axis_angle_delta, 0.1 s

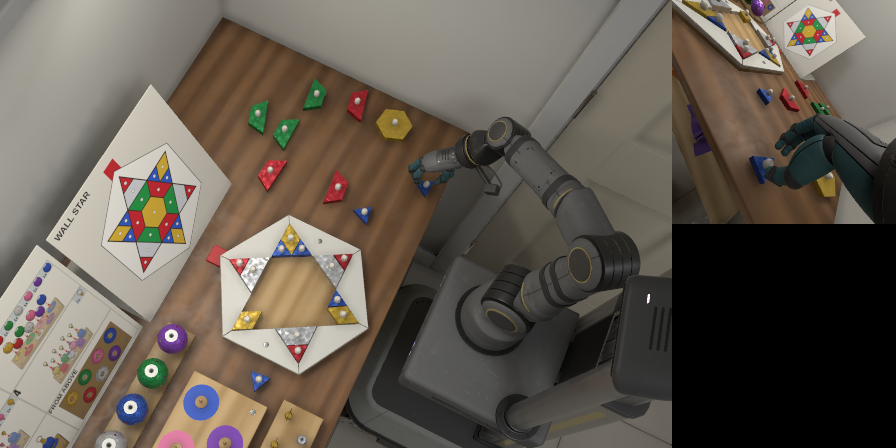R 299 -173 48, -1 0 -100, 94 35 -1, 25, tips 13 21 104, 20 57 105, 6 58 105. Base. Camera 324 559 1461, 7 -37 -93, -90 -43 11

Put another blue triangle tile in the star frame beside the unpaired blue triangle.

position: 0.0 -0.1 -1.3; rotation: 0.51 -0.86 -0.02 0.5; gripper: 1.5; thumb: 0.0 0.6 0.0; index: 0.0 -0.4 0.1; middle: 0.0 -0.6 0.0
base: 0.0 0.0 0.0
